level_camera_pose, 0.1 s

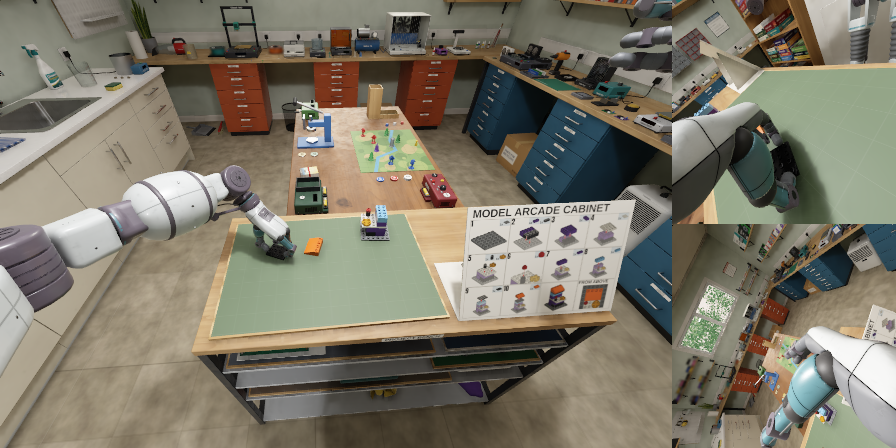R 382 53 408, -74 12 66, 65 38 66, 119, tips 21 -14 152, 30 130 154, 6 130 155. L -187 651 560, 2 100 0, -94 2 35, 33, tips 24 -21 138, 25 -94 139, 9 -54 84. Camera 670, 0 69 73, 100 0 0
R596513352426512566565538566119t500500500i500500500m500500500 L453663390502600500406502535033t500500500i500500500m500500500

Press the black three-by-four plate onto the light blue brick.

L454660390502600500406502534018t501476492i503523492m500500497
